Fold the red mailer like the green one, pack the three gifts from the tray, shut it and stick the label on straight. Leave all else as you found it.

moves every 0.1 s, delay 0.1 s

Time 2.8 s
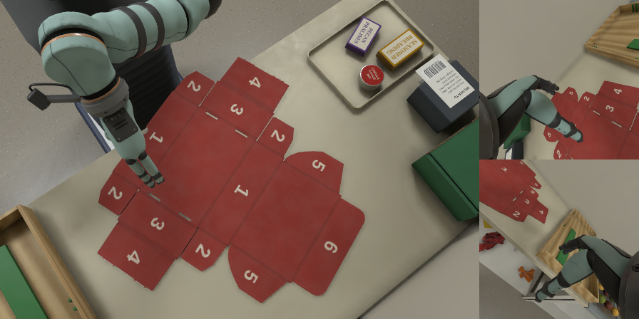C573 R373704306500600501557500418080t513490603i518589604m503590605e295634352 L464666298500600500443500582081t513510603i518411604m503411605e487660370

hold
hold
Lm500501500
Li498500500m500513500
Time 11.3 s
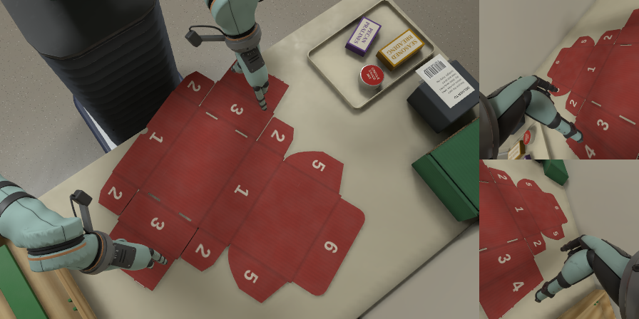C573 R458703262486599503596514478061t513489603i513589604m505537562e384672305 L510700344494599508441490580061t513511603i513411604m505463562e527686420

hold
R499498501
hold
hold
R506515497 L514510516501500500500
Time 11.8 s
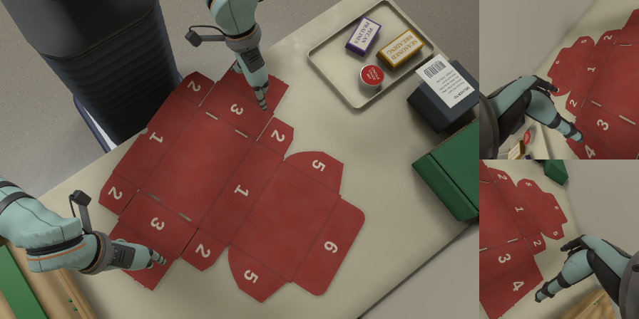C573 R458703262486599503596514478061t513489603i513589604m505537562e383672305 L510700344494599508441490580061t513511603i513411604m505463562e527686420

R511529494 L529521530502500501500
R509521497 L535526535502500502500
L533524534502500501500
L519513521
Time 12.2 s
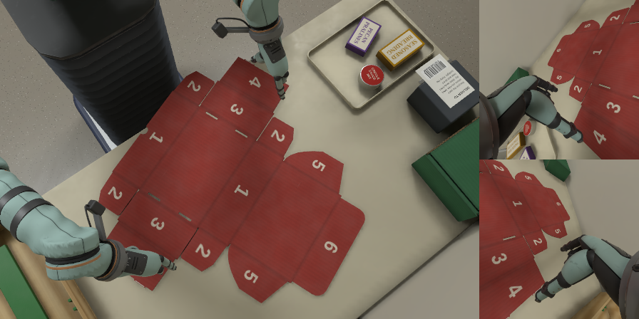C573 R462712260486599504596514478061t513489603i513589604m505537562e388674307 L523710355492599511441486580061t513511603i513411604m505463562e528690434

L504503507
hold
L498498499500499500500
hold
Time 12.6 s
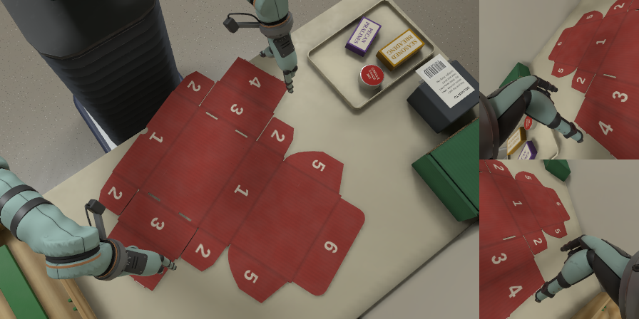C573 R461712260486599503596514478061t513489603i513589604m505537562e388674307 L526712359492599511441486580061t513511603i513411604m505463562e528691441

hold
hold
hold
hold
hold
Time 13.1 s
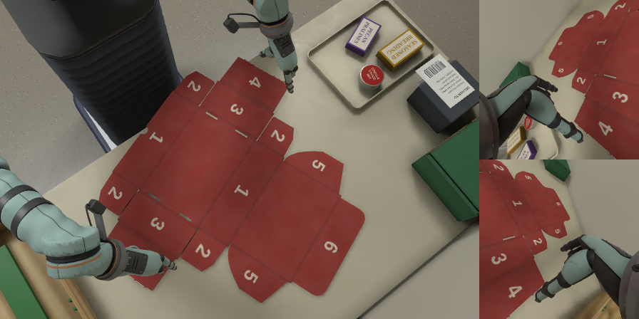C573 R461712260486599503596514478061t513489603i513589604m505537562e388674307 L526712359492599511441486579061t513511603i513411604m505463562e528691441

hold
R498514501 L497514501
R497530502 L496530501e486520505
R496535502 L496536502e484521506
R496534501 L496534502e485517507
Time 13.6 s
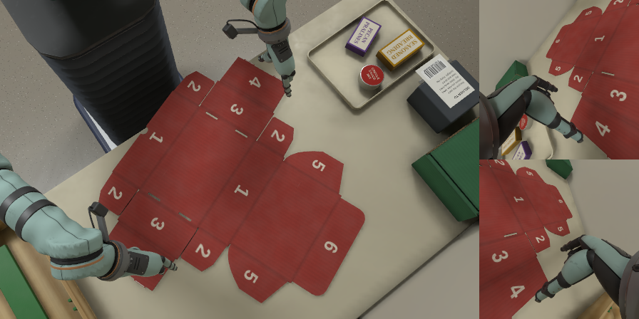C573 R461719260486599503596514477061t513489603i513589604m505537562e388677308 L525719359492599511441486579061t513511603i513411604m505463562e525695443

R497530501 L496530501
R497525502499500499500 L497525501
R498518502 L498519502
R498513502 L498513501
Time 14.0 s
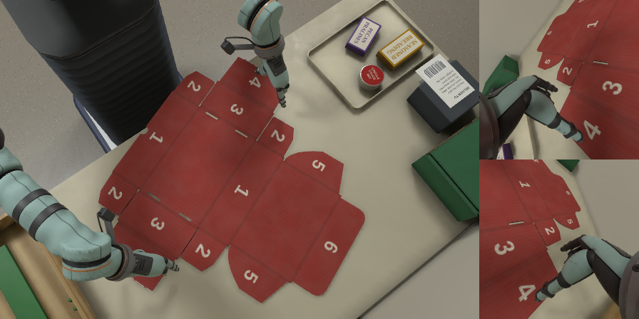C573 R460733260487599503596514477061t513489603i513589604m505537562e389682311 L524733359492599511441486579061t513511603i513411604m505463562e520701446

R499510501 L499511501
R498509502 L498509501
R493505506500501500500 L495505504500502500500
R486501510500502500500 L492501506500505500500
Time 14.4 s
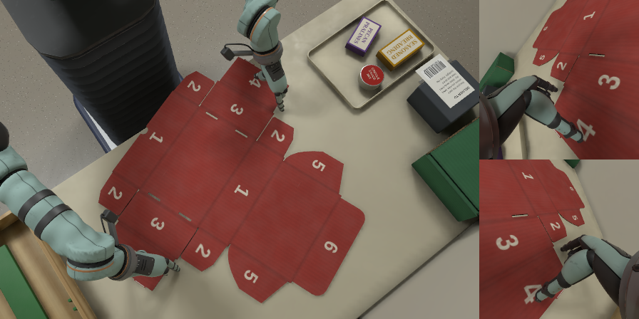C573 R460739260487599503597513477061t513489603i513589604m505537562e390683312 L523739359492599511441486579061t513511603i513411604m505463562e518703447

R480499516500504500500 L493499506500511500500
R477498521500506500500 L495499506500516500500
R476498523500507500500 L497499506500518500500i500502501
R477499523501508500500 L497499506500518501500
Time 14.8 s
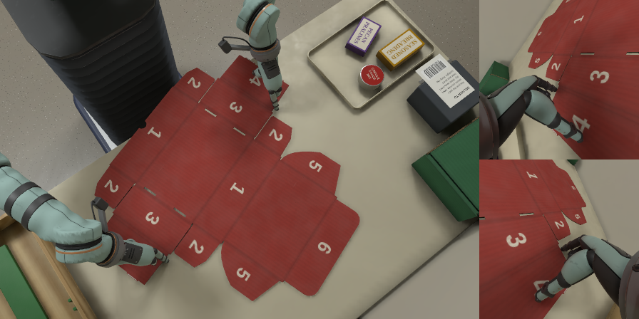C573 R452739267487599503595513472061t513489603i513590604m505537562e376690313 L521739362494599512454486588062t513511603i513410603m505463562e519701451

R477499523501507500500 L495499508501514501500
R476499523501507500500 L494499509501508500500i501502501
R476499522501507500500 L495499507500504500500
R477499522500507500500 Li501503501
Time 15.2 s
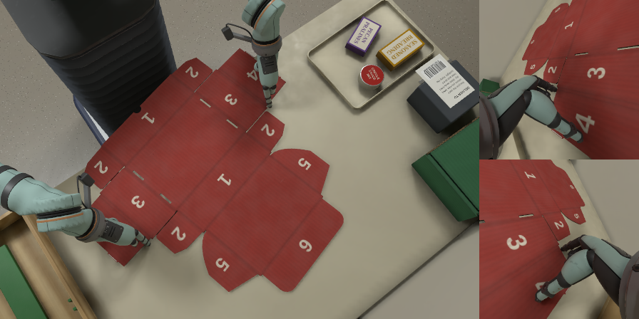C573 R442739277488599505591513461061t513489603i513590604m505537562e361695317 L520739365497599514473486595062t513511603i512410603m505463562e522698455

R477499523500507501500i500499500 L499499501i501503501
R476499523501507501500
R477499522501507500500
R478499522501507500500 Li501502501
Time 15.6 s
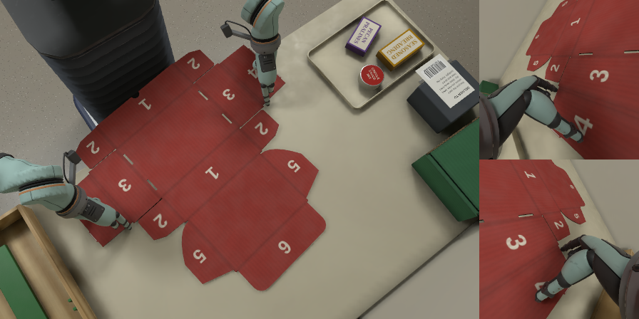C573 R432739287488599506586513451061t513489603i513589604m505537562e349697321 L519739365497599513474486596061t513511603i513411604m505463562e521698455

R480499520501506500500
R484499516
R492499510500501500500i500499501
R497499504
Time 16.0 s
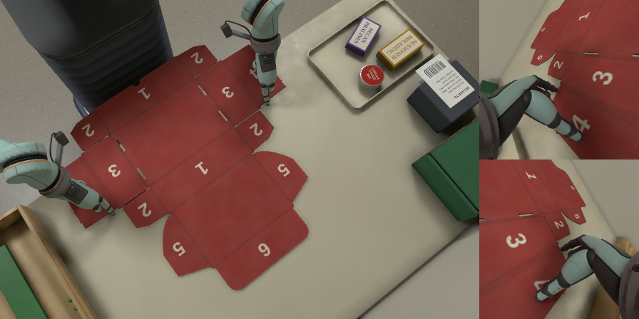C573 R424739296489599507582513444061t513489603i513589603m505537562e339698326 L519739365496599513474486596061t513511603i513411604m505463562e521698455

hold
Ri500498500
hold
hold
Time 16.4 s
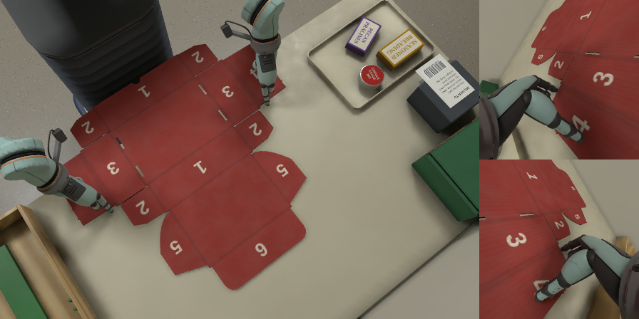C573 R423739297489599507582513444061t513489603i513589604m505537562e338698327 L519739365496599513474486596061t513511603i513412604m505463562e522698455

R500499500
Li500501500
Ri500498500
Ri500497501
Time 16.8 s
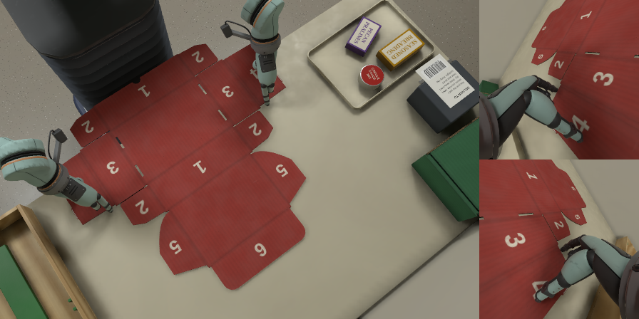C573 R424739297489599507582513444060t513489603i513588604m505537562e338698327 L519739365497599513474486596061t513511603i513411604m505463562e521698455

Ri500496501
Ri500494502
R500499500i500493502 L500499500
R501500499i500493502 L501499499 B498500500
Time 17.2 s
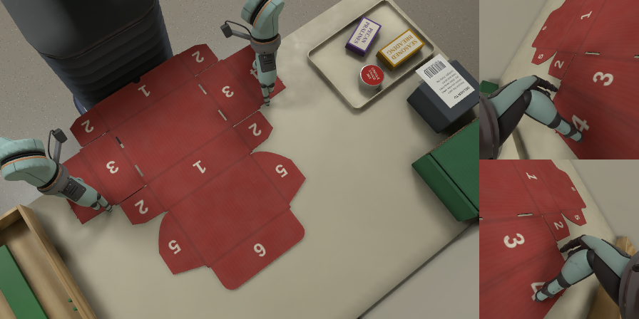C573 R424739297489599507582513444059t513489603i513585604m505537562e338698327 L519739365496599513474486596061t513511603i513411604m505463562e521698455

R502500497i500493501 L502500497 B495500501
R502500496i500494501 L503500495 B493500501
R503500494 L504499493i500501500 B491499501
R504500492500501501500i501495501 L506499491i500502500 B489499501
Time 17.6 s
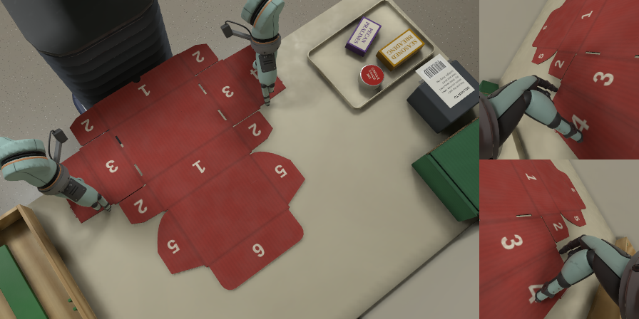C573 R424739297490599507582513444056t513489603i513581605m505537562e339698327 L519739365496599513474486596061t513511603i513411604m505463562e521698455

R505500491 L507499489i500503501 B488500502
R505500490 L507499488i500504501 B487500502
R507500489i500495501 L508500488500501500500i500506502 B485499502
R507501489 L508500488i500506502 B485499502
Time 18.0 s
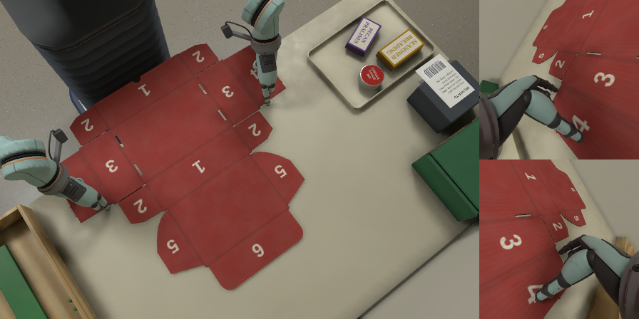C573 R424739296489599507582513444056t513489603i513579606m505537562e340698329 L519739365496599513474486595061t513511603i513412604m505463562e518698455

R506501489 L508500488i500507502 B485499502
R507501489i501496501 L508500487i501508502 B485499502
R506501489 L507500488i501508502 B486500502
R505501490501501501500 L507500490i501508502 B487500501
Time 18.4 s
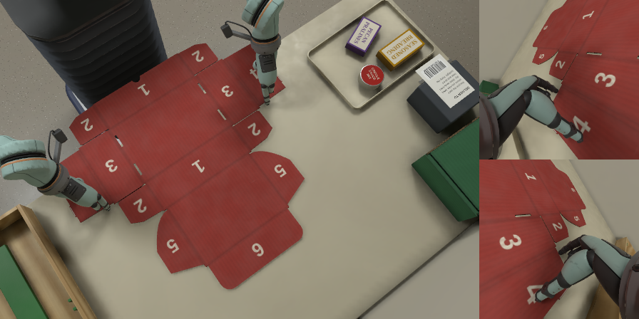C573 R424739296489599507582513444056t513489603i513579606m505537562e340697332 L519739365496599513473487595059t513511603i513415605m505463562e514698455

R505501492 L507500491i501508502 B489500501
R504501494i501497500 L505501493501501500500 B491499501
R503501495 L503501494 B492499501
R502501496 L502501496i500506501 B494500501
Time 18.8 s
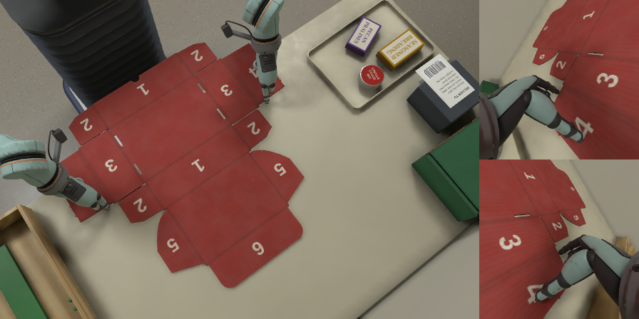C573 R424739296489599507582513444056t513489603i513579606m505537562e341697334 L519739365496599513474486596058t513511603i513418606m505463562e512697455

Ri500497501
L501501501
hold
R500501501i500498500 Li500503500
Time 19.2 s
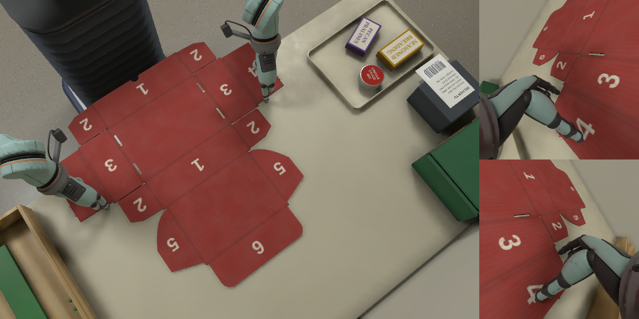C573 R424739296489599507582513444055t513489603i513578606m505537562e342696334 L519739365496599513474487596056t513511603i514420606m505463562e511697455

Ri500499500
Ri500500499
Ri500501500
Li499503501
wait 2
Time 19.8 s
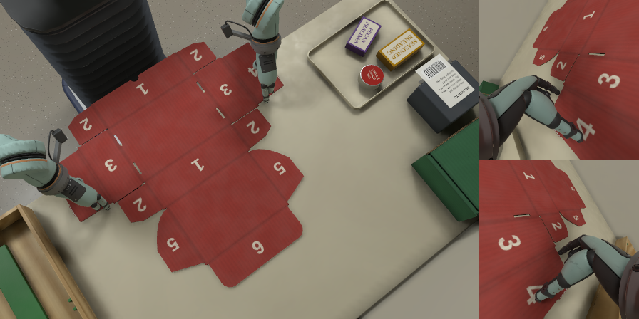C573 R424739297489599507582513444055t513489603i513578606m505537562e342696334 L519739365497599513474487596057t513511603i513420606m505463562e511697455

Ri500501499
R500499500500500500500i500502499 L500499500500500500500i499502500
R502493498 L502494498t500492501i499503498
R505484495i500503500 L504485495t500488497i500508488
R507480498500498500500i500507499 L504481493499502500500t500485490i500508485
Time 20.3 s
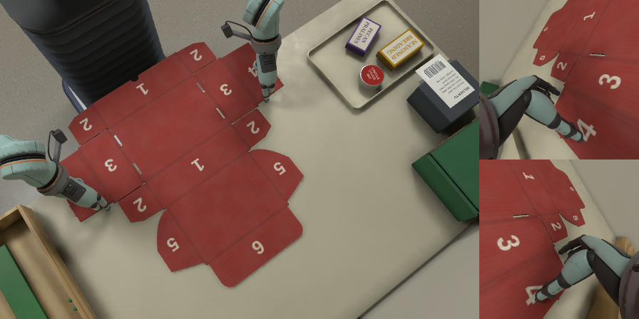C573 R424738296489599507582513444056t513489603i513580605m505537562e342696334 L520738364497599513474487596054t513509604i513423606m505463562e511696454

R510482504500494499500i500508499 L503485491498506499500t500488488i501506488
R514488512500489499500 L501491489497510499500t500491489i500500494
R518493520500485498500i500503499 L500497487496515498500t500496494i500501498
R520496524500483497500 L500500487495517498500t500498499i500501499
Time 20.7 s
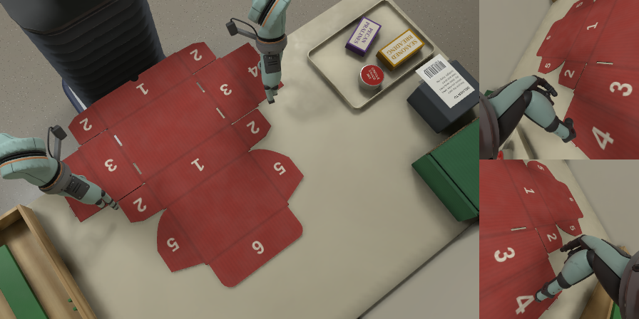C573 R429731297489599506587512452060t513489603i513588604m505537562e345693331 L521732360498599511482489598032t513492593i513432592m505463562e513693451

R520497524500483498500 L499502487494517498500t500495500i501506499m500500498
R519497525500483498500 L498503487494517498500t499500500i500501500m500501500
R519497525500483497500 L498502487495517498500t500496499i500504500m500500499
R520497525500483497500 L498502487495517498500t500501499i499497501m500500501
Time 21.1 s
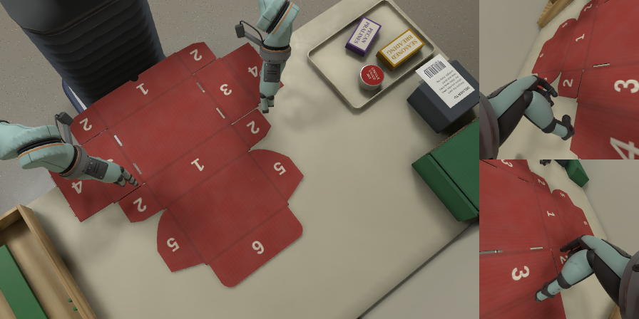C573 R438730307491600504597509476060t513490603i513587605m505537562e350694331 L521734353503600502509497600027t513488592i514435591m505463561e512693447

R520498525500483498500 L498503488495517498500
R519497524500483498500 L499502488494517498500
R519497525500482497500 L499502487494517498500i500499500
R519497525500482497500e520504504 L498503488495516498500
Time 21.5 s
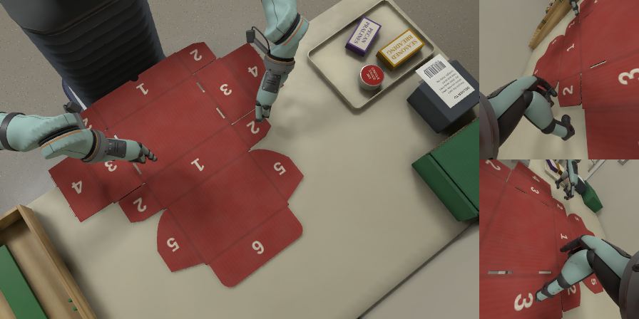C573 R448730318494600501600506502060t513490603i513587605m505537562e357695331 L521735347505600493534505594028t513489591i513432592m505463562e511693441

R519497524500483498500e522503505 L498503489495515498500
R519498524500483498500 L498505491496512498500
R521500525500482497500 L498508494498507498500
R519508519500485498500 L498511497499503499500
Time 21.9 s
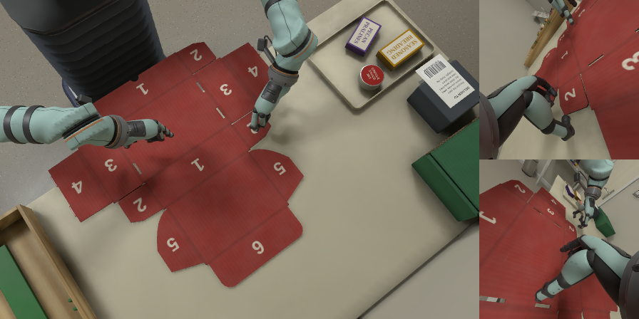C573 R457729328498600500596502529060t513490603i513587605m505537562e366696333 L520738341505599485554510583029t513489591i513432592m505463562e508693434

R514518508500491499500 L498512499
R507522501 L497510500
R502518500500499499500
R499514500 L497501500
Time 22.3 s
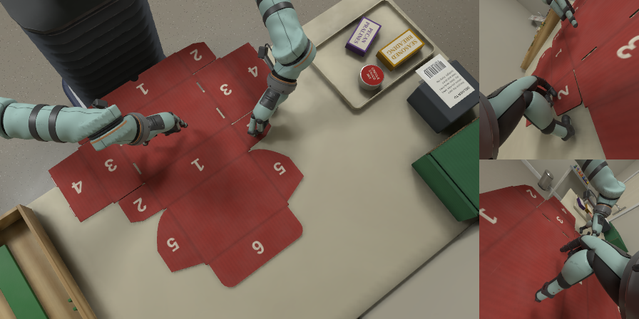C573 R464736333499600500590501543060t513490603i513587605m505537562e373697336 L520743340505599484557510582029t513489590i513432592m505463562e506694432

R499512500 L495501498
R499508500 L494500496
L493500495
R499506499i500502499 L495501496t501500500
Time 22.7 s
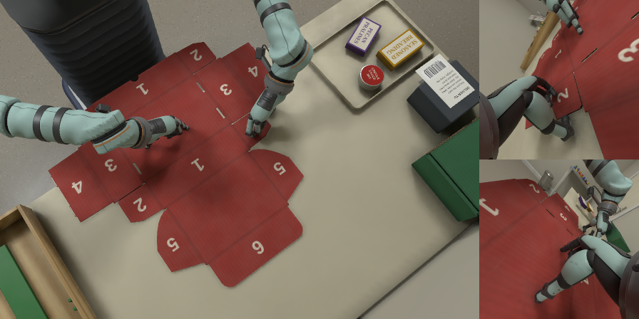C573 R464740333501600500590499543061t512488603i513587604m505537562e373699338 L518743339505599484557510582029t512489590i513432592m505463562e505694431

Rt501502501i500503499
L497501498
hold
Rt501503501i501504499 Lt502498500
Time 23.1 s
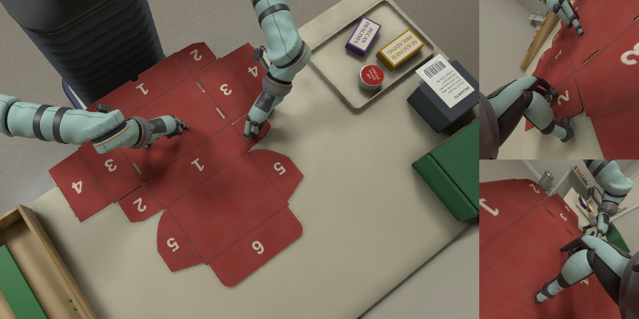C573 R464740333501600500590499544062t513488603i513588604m505537562e374699338 L517743339506599484557510582030t512491591i513432592m505463562e505694430

L498499499497501503500
Rt501504501 L498496499490502507500
L498494500485502509500t503497499
Ri500504499 L498492501484502510500
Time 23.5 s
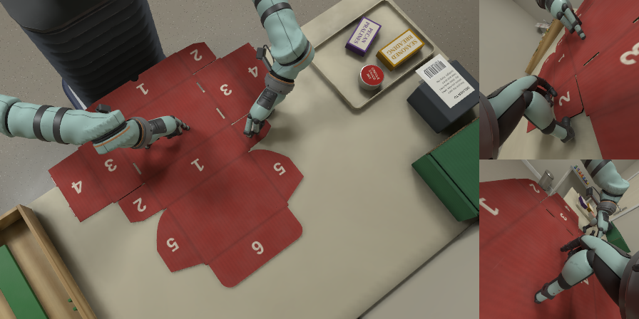C573 R464740333501600500590499543062t513488603i513588604m505537562e374699338 L517742339499597475558521579031t512491591i513432592m505463562e505695431

Rt500505502 L498490501485502510500t503496499
L497489500487502509500t503496498
Rt500506502 L496486498491501506500t503496498
L494483496
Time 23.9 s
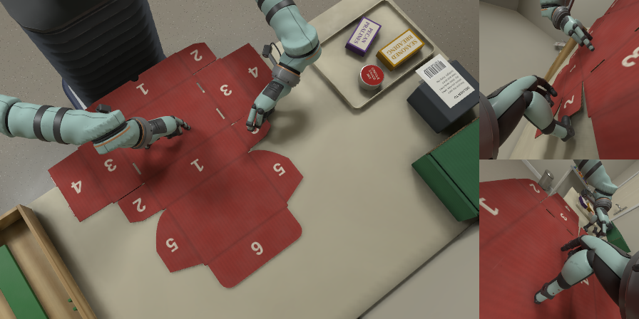C573 R464740333501600500590500543063t513487603i513590603m505537562e374699338 L517738339485589457556544571029t513489591i513432592m505463562e502699434

L491481494500499501500
Rt499507502i500501500 L487480491502497500500t503498499
L484481488503496498500
Rt500508502i501500500 L482483485505496497500
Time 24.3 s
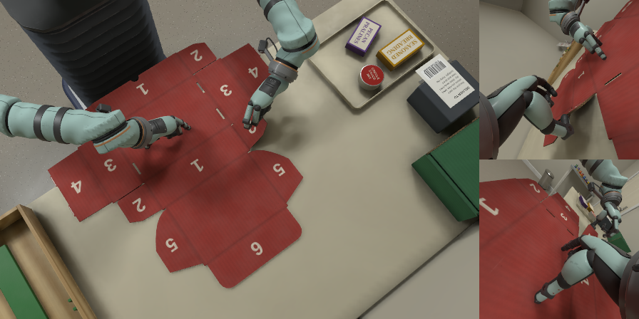C573 R464741333500600499590500543063t513488603i512591603m505537562e374699338 L514729337486589457554543572027t512487590i513432592m505463562e504699436

Rt500508502 L480488483507495497500t503501500
Ri501499500 L481493483508494496500
Rt500508502 L481498484507493496500t500502500
Rt499509502i500498501 L481505485505493498500t499502500
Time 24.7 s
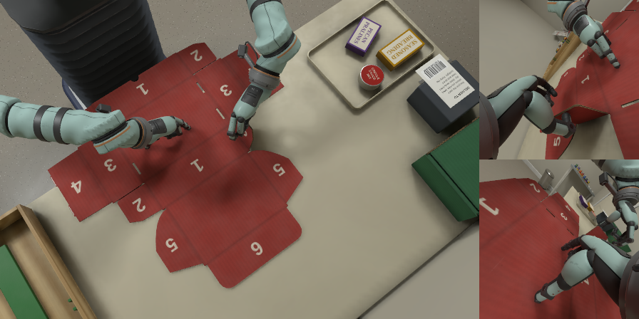C573 R464741332500600499590500543063t513488603i513591603m505537562e374699338 L506726330495594466550532581027t515487590i513432592m505463562e505696433

Ri500497501 L482512485503493499500t499502500
L483517486501493500500t499502500
Rt500509502i501496501 L486518488500493500500t499502500
L489518490500494500500
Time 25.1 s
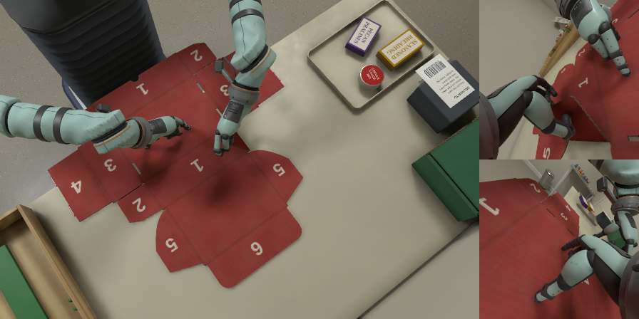C573 R464741332500600499590500543063t513488603i513591602m505537562e374699338 L498732324499595470541528587029t514489590i513432592m505463562e500697428

Rt499508502i501494502 L491518493500495500500t499501500
Rt499506501i501492503 L494517495500496500500
Ri501490503 L497512497
Ri501489503 L498505499499499500500
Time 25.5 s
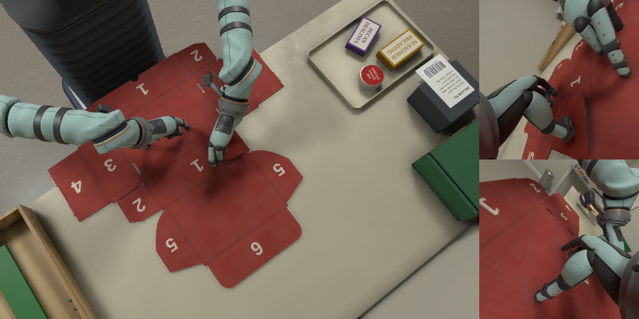C573 R464740332500600499590500543063t513489603i513591603m505537562e374699337 L495739321501595470535528589029t513489591i513432592m505463562e495700426

Rt499506500i501488503 L501497501
Rt499505500i501487503 L503485502
Ri501485504 L506473505500501500500
Ri501484504 L507470511501502499500
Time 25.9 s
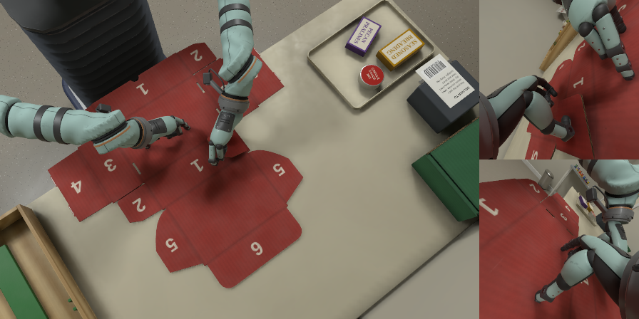C573 R464740333500600500590500543062t513488602i513589603m505537562e374699338 L495735321501595470535528589029t513490591i513432592m505463562e496700427

L509469519502504497500
L512468526503507495500t500499500
L512468530504508495500
L513468532504508494500
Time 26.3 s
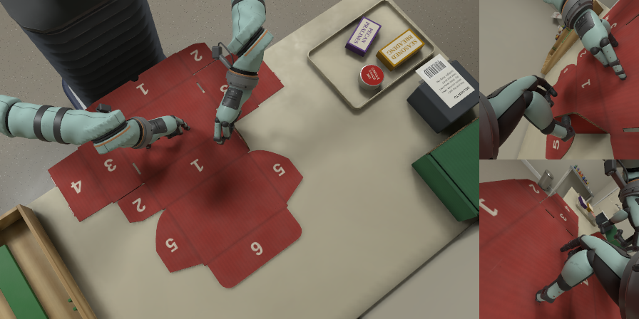C573 R464740333501600500590499543060t513489602i513588604m505537562e374699338 L500722331505596472543523587029t513489591i513432592m505463562e504696433

L510475525503507496500
L504488511502504498500
L500496502
Ri501487503
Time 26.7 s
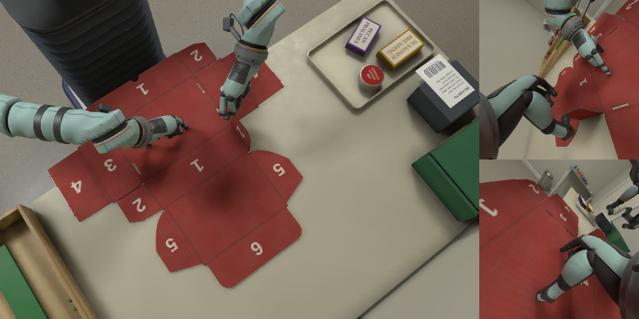C573 R464740333501600500590499543060t512489602i513587604m505537562e374699338 L504714339508597475550518585029t513489591i513432592m505463562e512691439

Rt500505501
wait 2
L500500499
hold
L500500499
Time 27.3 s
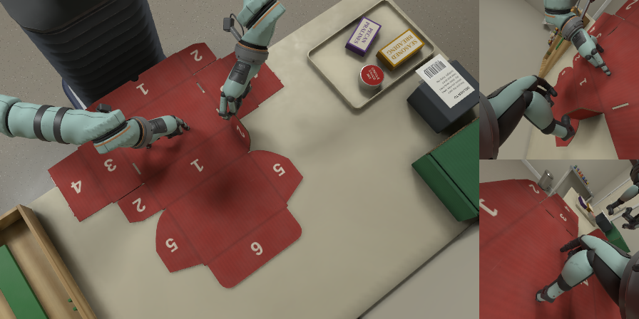C573 R464740333501600500590499543060t512490602i513587604m505537562e374699338 L504714339508597475551517585029t513489591i513432592m505463562e512691439

hold
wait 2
Rt500505501 L487507518499501497500t500503501i500496502
L475515536498502494500t500509508i500490509e495520538
Rt500505501 L471517543497503493500t500512512i500486513e491522543
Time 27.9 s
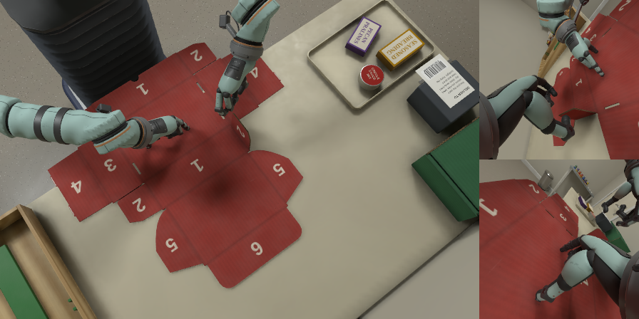C573 R464740333501600500590499543059t513490602i513587604m505537562e374699338 L501717344511596474552517584031t513490591i513430593m505463562e512692442

L471517543497503493500t500517511i500487510e489519544
L471518542497503493500t500514506i501491504e486518544
L470518541497503493500t501508501i500495500
L466518538496502493500t500503499i500497499
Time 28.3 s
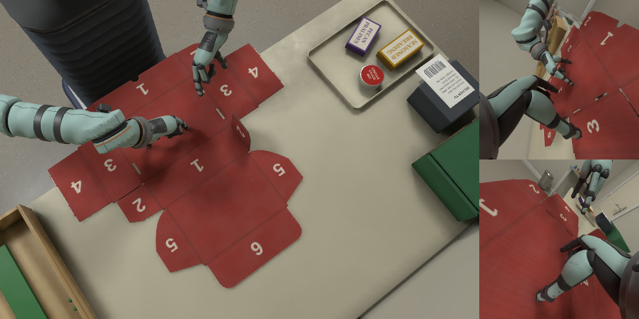C573 R464740333501600500590499543059t512490602i513587604m505537562e374699338 L489725363520593468557515581058t513508604i513414605m505463562e507701462

L462518534494501493500t500501500
Rt501504501 L458518529492501493500e456524539
L456518526490501492500t500501500i500499500
L455518525490500492500
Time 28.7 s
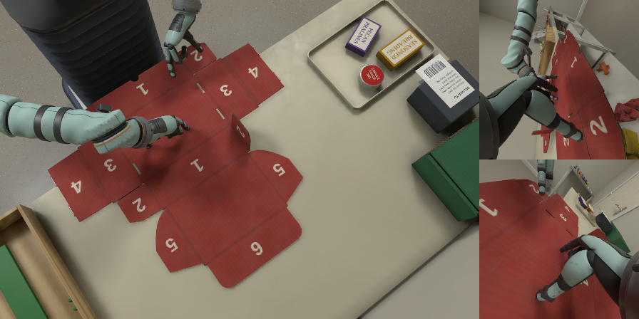C573 R464740333501600500590499543059t512489602i513587604m505537562e374699338 L472733378529586458560518578060t513510603i513412604m505463562e493710480

L456518524490500493500
L464519520490500492500
L473522513489500492500
L485526505489500492500
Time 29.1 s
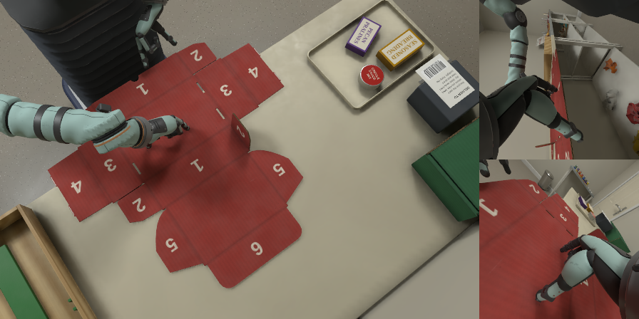C573 R464740333501600500590499543059t512490603i513587605m505537562e374699338 L456741387539574445562523575061t513510603i513411604m505463562e469714498

L496527497489500491500
Rt502504500 L505518489493500494500
L510505483497500498500
L509487487501500501500
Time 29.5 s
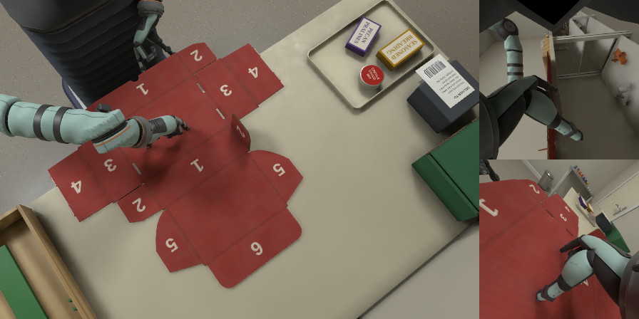C573 R464740333501600500590499543059t512490602i513587605m505537562e374699338 L455750385545562436565527571061t513510603i513411604m505463562e459715501

Rt502504501 L505472494503500502500
Rt502504501 L505466493505500504500
L509466487508500506500
L513469483510500508500
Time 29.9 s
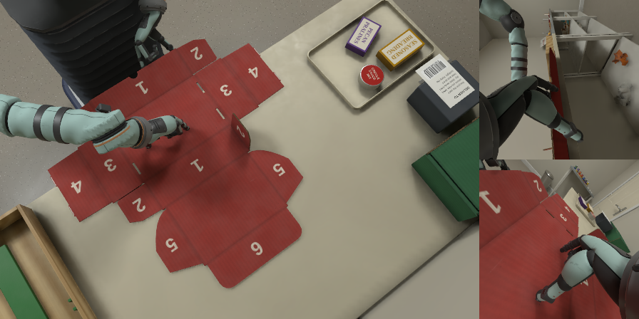C573 R464740333501600500590499544059t512490602i513586605m505537562e374699338 L458739381542568440564525573060t513510603i515412604m505463562e466716496

Rt503504501 L515473479512500510500i497499499
L517478475514499511500i497498499e528504452
L519483473515499511500
L519491472515499511500i496498499
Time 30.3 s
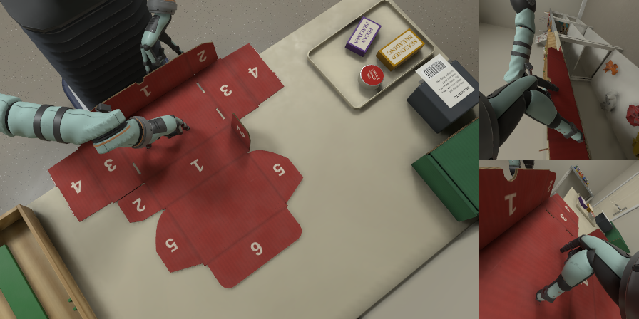C573 R464740333501600500590499544059t512490602i513586605m505537562e374699338 L463730373532583454561519577060t513510603i516412605m505463562e479718479

L519498472515499511500
Rt503504501 L517504476514499510500i495497498
L514506481511499509500i495497498
L509504488506499505500i495498498
